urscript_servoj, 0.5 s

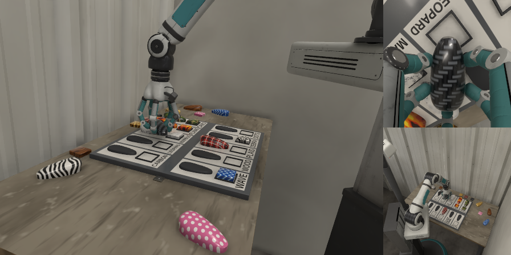R joints -59 59 84 -1 37 8, 373 512 69, 0 -1 -100, 63 78 0, 62, tips 0 -41 147, 41 -12 146, 19 26 145, -26 36 147, -30 -10 144. Torso joints 866. Base. Camera -426 639 330, 91 -28 -31, -26 -96 9
servoj([-1.0233, 1.0291, 1.4637, -0.0113, 0.6501, 0.1443])
rq_move(154)
set_thumb([0.000, -0.041, 0.147])
set_index([0.041, -0.012, 0.146])
set_middle([0.019, 0.026, 0.145])
set_ring([-0.026, 0.036, 0.147])
set_little([-0.030, -0.010, 0.144])
set_torso([0.866])
set_base([0.000, 0.000, 0.0000])

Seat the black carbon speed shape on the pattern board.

servoj([-1.1943, 1.1917, 1.1352, 0.0045, 0.8098, -0.3078])
rq_move(178)
set_thumb([0.000, -0.029, 0.143])
set_index([0.023, -0.014, 0.141])
set_middle([0.013, 0.021, 0.142])
set_ring([-0.015, 0.021, 0.142])
set_little([-0.025, -0.005, 0.142])
